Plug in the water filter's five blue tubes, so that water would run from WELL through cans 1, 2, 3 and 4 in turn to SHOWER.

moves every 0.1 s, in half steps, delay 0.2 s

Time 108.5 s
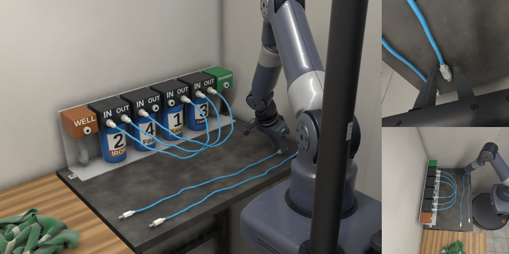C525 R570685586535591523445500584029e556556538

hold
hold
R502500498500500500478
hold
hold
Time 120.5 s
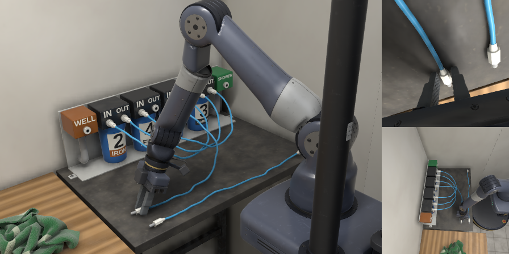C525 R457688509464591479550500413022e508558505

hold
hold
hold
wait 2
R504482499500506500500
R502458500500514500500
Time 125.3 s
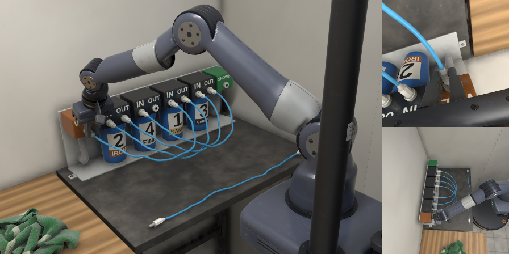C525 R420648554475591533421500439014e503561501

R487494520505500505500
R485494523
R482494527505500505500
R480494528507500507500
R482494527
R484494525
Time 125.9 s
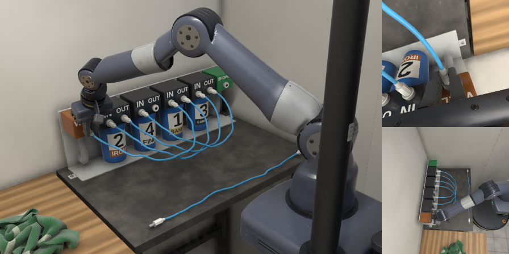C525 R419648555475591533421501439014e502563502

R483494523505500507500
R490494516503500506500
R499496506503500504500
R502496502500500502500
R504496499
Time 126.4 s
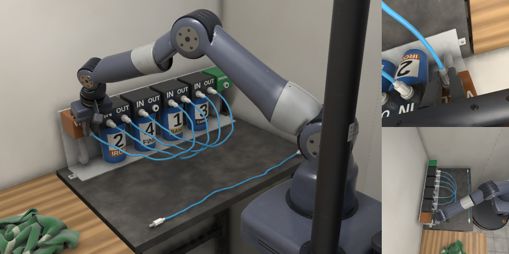C525 R418648556475591533421500439014e502563502

R504496499
hold
hold
R504496499500500500515
hold
hold
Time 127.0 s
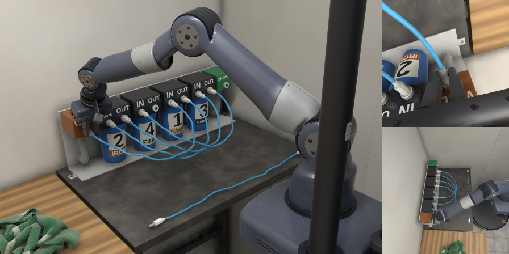C525 R418648556475591533421500439014e503562502

hold
hold
hold
R507480495500502500500
R516462489500506500500
R543446489500512502500
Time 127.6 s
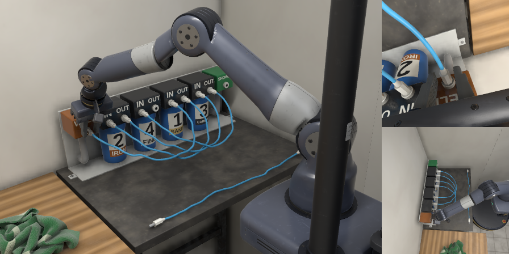C525 R418648556475591533421500439029e503562502

R570444493500516500500
R594460505500520500500
R606484515500524500500
R609498521500526500500
R611500521500526500500
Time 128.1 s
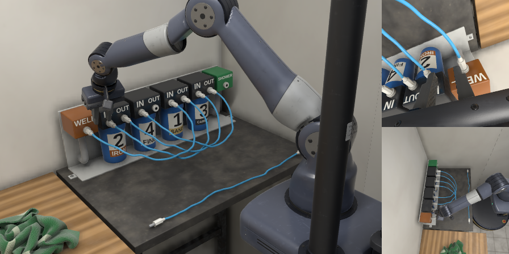C525 R432637554479591536414500449029e513549498

R613498520500524500500
R611498521500524498500
R611498521500524498500
R611500521500526500500
R611498521500526500500
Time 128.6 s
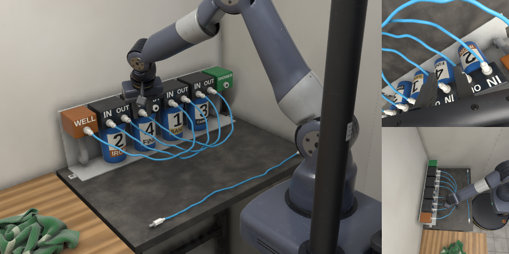C525 R462637560487591540405500470029e527538498

R611498521500524498500
R611498521500524498500
R608500519500524500500
R609500521500526500500
R609498521500526500500
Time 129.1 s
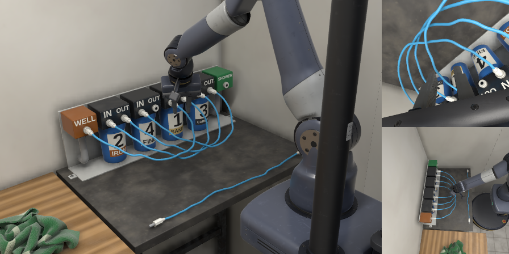C525 R491637566497591541400500493029e541531497

R609500521500524498500
R611500521500524498500
R609500521502524500500
R608498519502526500500
R611498521500526498500
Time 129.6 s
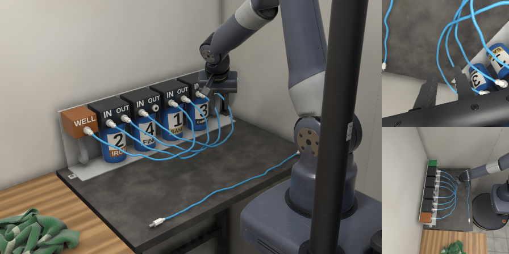C525 R521637571506591541401500516029e552528496

R611500521500524498500
R609500521500524498500
R609500521500526500500
R607506521500526500500
R608514519502528498500
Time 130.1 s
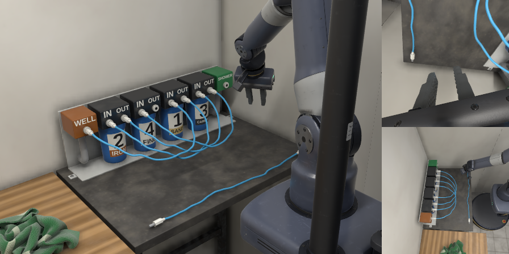C525 R551637577516591538408500539029e561527497

R598534517502530498500
R586556517500532498500
R561580512500532500500
R537598506500530500500
R516604501500526498500
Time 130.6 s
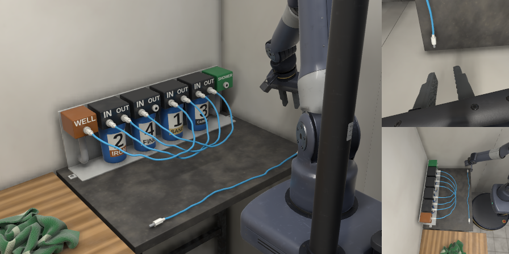C525 R578645582526591532422500562029e567530506

R504600499502524498500
R500580498502518500500
R499554496500512500500
R500524498500506500500
R500506498
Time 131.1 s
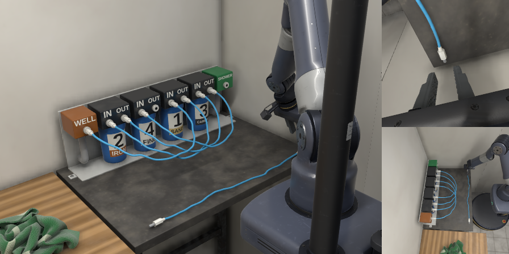C525 R583671583533591526439500579029e566544528

hold
hold
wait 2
R498500498
hold
hold
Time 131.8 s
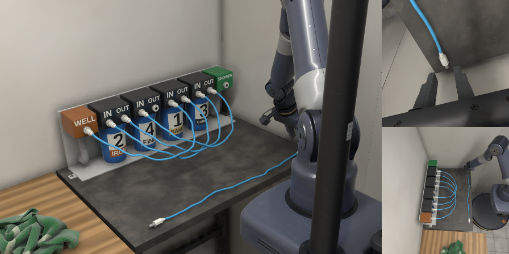C525 R583674583534591525441500581029e566546530

hold
R504516501
R511536504
R513546506500498500500
R513548506
R511542504
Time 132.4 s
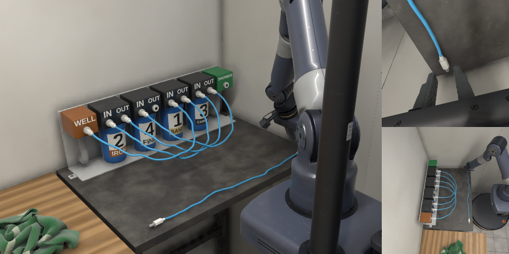C525 R584678583534591525441500581029e566549533

R507530503502500500493
R502518502
R502510500
hold
hold
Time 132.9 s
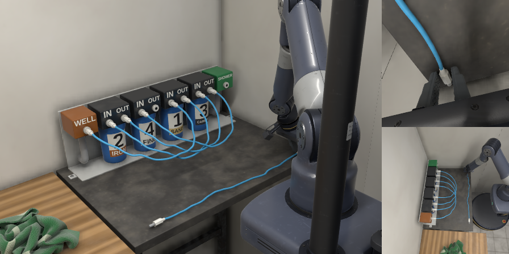C525 R586688585534591526440500580022e567556540

hold
R500502498500500500477
hold
R502502498
hold
hold
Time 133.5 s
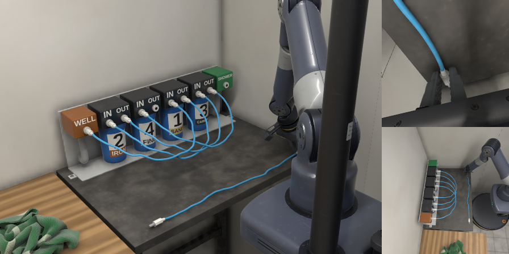C525 R586688585534590526440499580014e567557540

hold
R500484500498494500500
R497462505498488500500
R494430511500482500500
R490408514500476500500
R488396516500472500500
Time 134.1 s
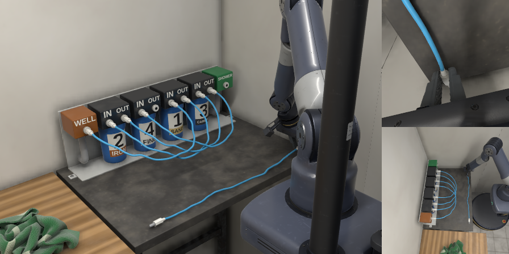C525 R585683586532591527435500576014e568554538

R486394516500470500500
R485396519500468500500
R481398523500468500500
R475412530500466500500
R468426538500462500500
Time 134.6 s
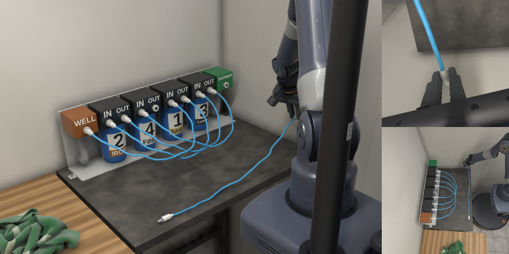C525 R582655590523591535417500556014e569537520

R460444543500462500500
R455456548500462500500
R449472551500462500500
R448482553500464500500
R442492556500462500500
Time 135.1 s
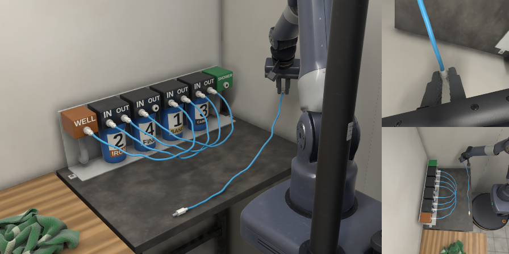C525 R571638602510591541403500525014e569533512

R442496556500462500500
R440498556500462502500
R441498558502462502500
R441500558502464500500
R442502556500464500500
